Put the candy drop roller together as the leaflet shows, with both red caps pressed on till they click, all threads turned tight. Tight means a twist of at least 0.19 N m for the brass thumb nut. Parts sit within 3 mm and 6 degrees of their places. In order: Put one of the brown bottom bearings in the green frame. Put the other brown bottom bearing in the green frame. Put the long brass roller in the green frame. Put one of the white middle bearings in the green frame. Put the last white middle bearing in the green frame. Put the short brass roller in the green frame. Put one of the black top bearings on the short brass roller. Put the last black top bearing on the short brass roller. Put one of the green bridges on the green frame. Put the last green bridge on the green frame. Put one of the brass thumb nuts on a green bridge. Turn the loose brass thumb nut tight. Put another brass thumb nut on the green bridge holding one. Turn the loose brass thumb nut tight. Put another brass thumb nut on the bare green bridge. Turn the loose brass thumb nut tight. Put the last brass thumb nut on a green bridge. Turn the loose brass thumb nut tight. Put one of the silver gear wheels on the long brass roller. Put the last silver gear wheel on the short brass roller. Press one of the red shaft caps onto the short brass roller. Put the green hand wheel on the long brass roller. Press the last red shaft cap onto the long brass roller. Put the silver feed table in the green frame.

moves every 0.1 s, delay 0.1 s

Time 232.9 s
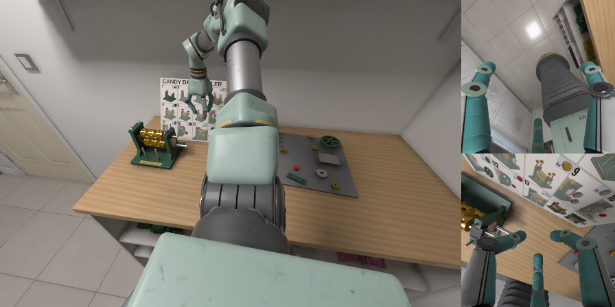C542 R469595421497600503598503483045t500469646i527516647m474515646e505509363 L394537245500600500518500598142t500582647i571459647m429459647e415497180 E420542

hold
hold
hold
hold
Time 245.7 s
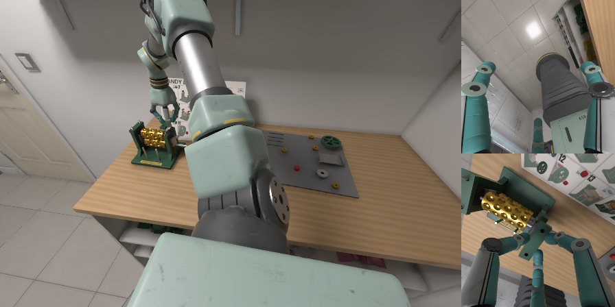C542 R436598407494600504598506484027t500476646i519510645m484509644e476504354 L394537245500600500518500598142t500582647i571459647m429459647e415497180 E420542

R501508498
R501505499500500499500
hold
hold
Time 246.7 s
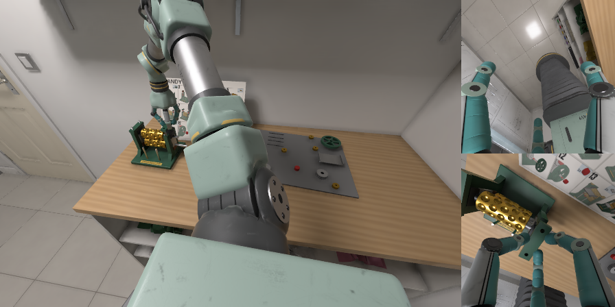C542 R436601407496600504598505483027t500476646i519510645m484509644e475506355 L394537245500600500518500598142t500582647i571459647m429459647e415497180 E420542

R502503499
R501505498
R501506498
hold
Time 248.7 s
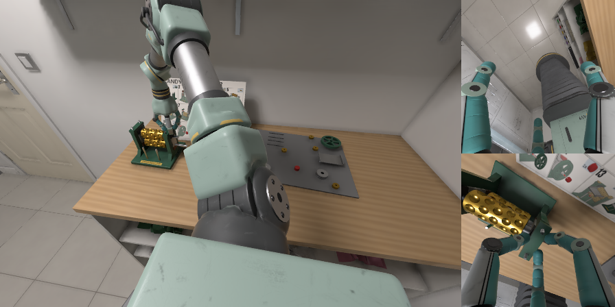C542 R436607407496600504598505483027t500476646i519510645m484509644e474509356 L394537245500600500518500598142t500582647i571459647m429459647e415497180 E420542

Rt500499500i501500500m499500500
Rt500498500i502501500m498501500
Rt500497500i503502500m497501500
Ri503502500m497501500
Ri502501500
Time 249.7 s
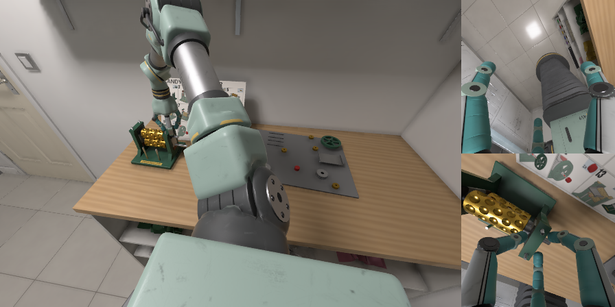C542 R436607407496600504598505483039t500471646i524514646m477513645e474509357 L394537245500600500518500598142t500582647i571459647m429459647e415497180 E420542

R501473498
R501471498t500504499i495497499m505497498
R502472499t500502500i499499500m501499500
R502479499t500504499i494497498m506496498
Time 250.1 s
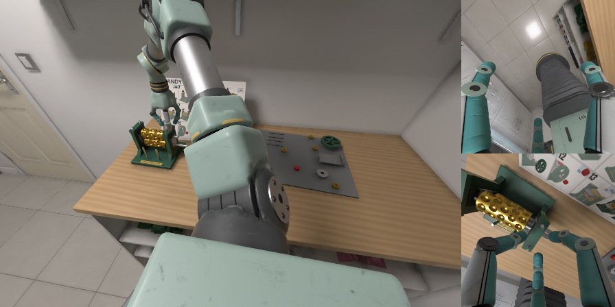C542 R436600407496600504598505483040t500471646i524514646m476514646e475505355 L394537245500600500518500598142t500582647i571459647m429459647e415497180 E420542

Rt500500501i501501501m499501501
Rt500504499i495497499m505497499
Rt500499501i503502502m497502502
hold
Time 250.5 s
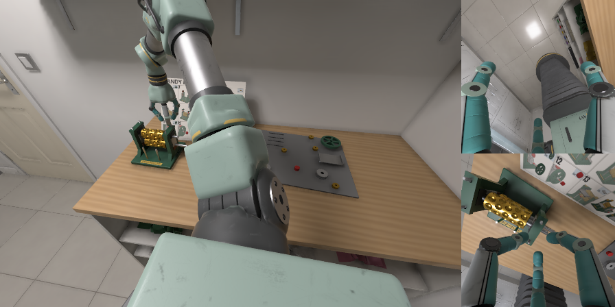C542 R436595407496600504598505483031t500475646i520512646m480512645e476503354 L394537245500600500518500598142t500582647i571459647m429459647e415497180 E420542

hold
R510493498500499500500m498501500
R521488499500498500500
R539492500500496500500
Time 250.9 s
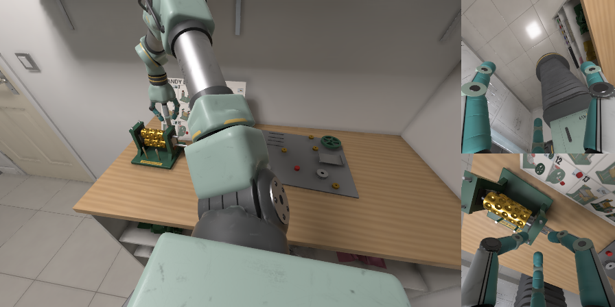C542 R437595407496600504599505483038t500473647i523514647m477514647e477503354 L394537245500600500518500598142t500582647i571459647m429459647e415497180 E420542

R555501501500493499500e534491504
R566511501500491499500
R570515502500491499500
R570517502500491499500
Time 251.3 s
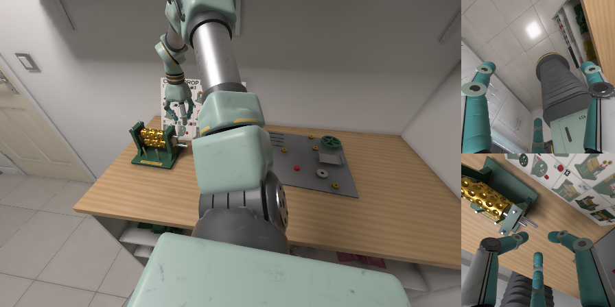C542 R454595408496600504599504491038t500473647i523514647m476514647e487499354 L394537245500600500518500598142t500582647i571459647m429459647e415497180 E420542

R569518502500491499500
R569518501500491498500
R569518501500491498500e539507506
R570517501499492498500e538508504
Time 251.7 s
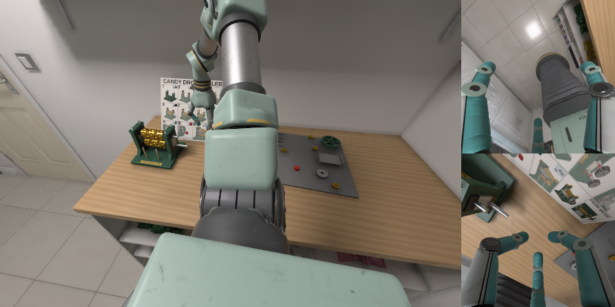C542 R476602409497600504600503501038t500473647i523514647m476514647e503499357 L394537245500600500518500598142t500582647i571459647m429459647e415497180 E420542

R570518501499492499500e538511504
R570518501499492499500
R570518501500491499500
R570518502500491498500
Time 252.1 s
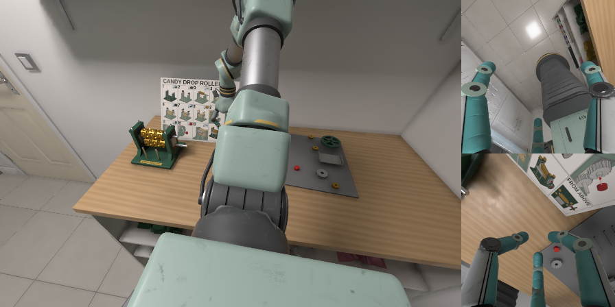C542 R498608410497600502599503510038t500473647i523514647m476514647e516502358 L394537245500600500518500598142t500582647i571459647m429459647e415497180 E420542

R569517502500491498500
R569517502500491499500
R569518501500491499500
R570518501500491499500
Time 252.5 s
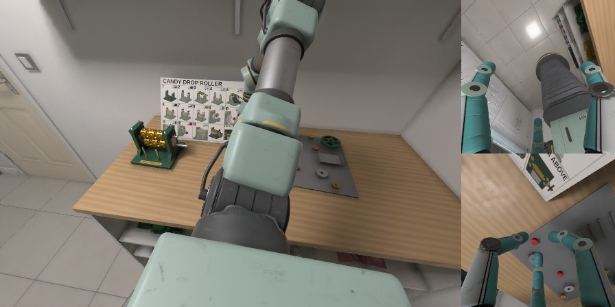C542 R520614411498600502598502520038t500473647i523514647m476514647e529507358 L393537245500600500518500598142t500582647i571459647m429459647e415497180 E420542

R570518501499491499500
R570518501499492499500
R568518501499492499500
R564517501500492498500
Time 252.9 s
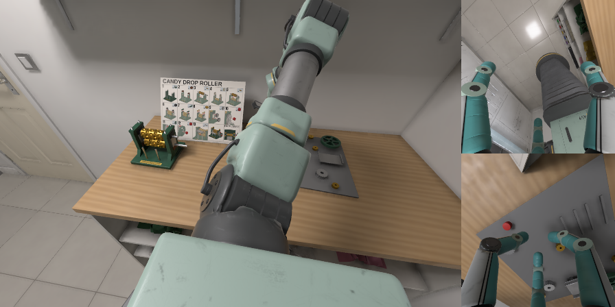C542 R542620412498600501596501529038t500473647i523514647m476514647e542514357 L393537245500600500518500598142t500582647i571459647m429459647e415497180 E420542

R558514501500492498500
R544511500500494499500
R531507500
hold
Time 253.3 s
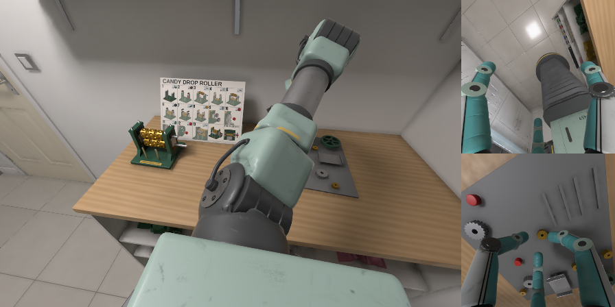C542 R559625412499600500593501537038t500473647i523514647m476514647e550523356 L393537245500600500518500598142t500582647i571459647m429459647e414497180 E420542

R508500499
hold
hold
hold
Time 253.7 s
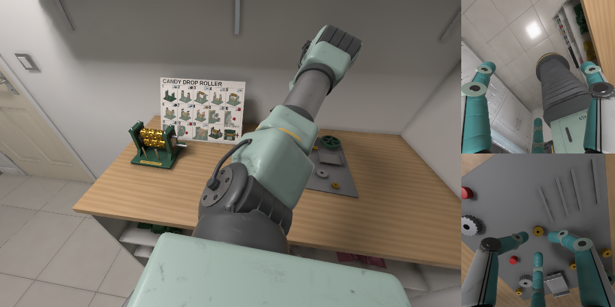C542 R562626413499600500593500538038t500473647i523514647m476514647e552525356 L393537245500600500517500598142t500582647i571459647m429459647e414497181 E420542

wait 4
R500499500
hold
hold
hold
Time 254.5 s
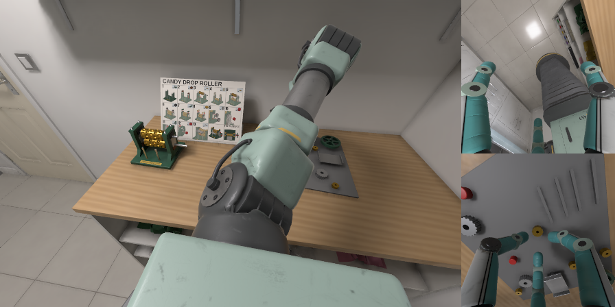C542 R562626413499600501593500538038t500473647i523514647m476514647e552525356 L393537245500600500518500598142t500582647i571459647m429459647e414497181 E420542

hold
R501509498500499500500
R500519498
R500527498500499499500
R500528499
